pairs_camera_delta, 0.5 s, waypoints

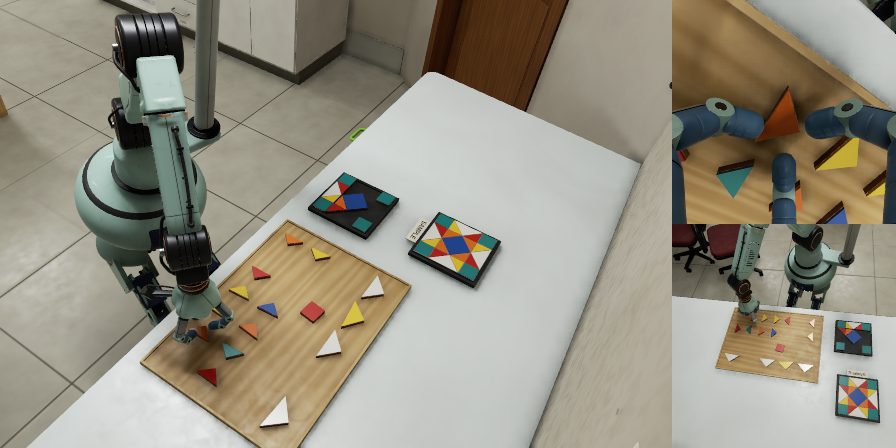R -281 215 1166, -8 69 72, 48 -61 64, 32, tips 0 -24 132, 21 12 132, -21 12 133. Base. Camera 1036, 8 -69 -72

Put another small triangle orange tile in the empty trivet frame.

position x=+0 y=+11 z=+11 rotation rx=-0.2 ry=-0.1 rz=+0.0 grip=-6 thumb thumb_x=+0 thumb_y=+2 thumb_z=-1 index index_x=-3 index_y=-1 index_z=+0 middle middle_x=+2 middle_y=-2 middle_z=-1 | base forward=+0 left=+0 turn_left=+0.0
